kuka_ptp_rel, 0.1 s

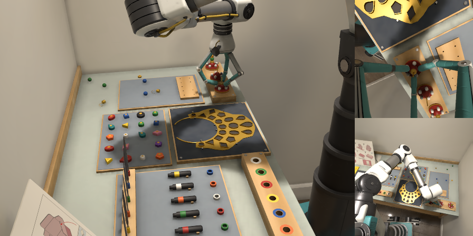R joints -41 67 -106 131 124 81 91, -339 -277 24, 0 -1 -100, -91 -41 0, 24, tips 0 -18 167, 16 9 168, -16 9 167. Torso joints 435. Base. Camera 787 -716 658, -83 21 -53, 27 96 -4

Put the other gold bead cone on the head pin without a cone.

PTP_REL {A1 -0.44, A2 0.30, A3 -0.31, A4 0.61, A5 -0.63, A6 0.52, A7 -0.11}
GRIP(24.5)
